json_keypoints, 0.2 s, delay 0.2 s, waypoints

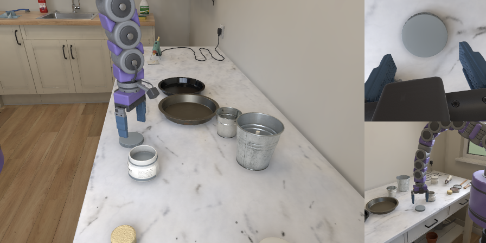R 460 239 64, 0 0 -100, 44 90 0, 94. Base. Camera 561 -482 487, 7 87 -49, 100 -6 3
{"arm": {"points": [459.9, 239.0, 184.4, 435.5, 188.1, 64.1, 485.4, 290.4, 64.6]}, "base": [0.0, 0.0, 0.000]}

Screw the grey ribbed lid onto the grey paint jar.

{"arm": {"points": [454.5, 243.5, 156.4, 429.9, 192.6, 36.2, 480.0, 294.9, 36.6]}, "base": [0.1, -0.3, 0.000]}
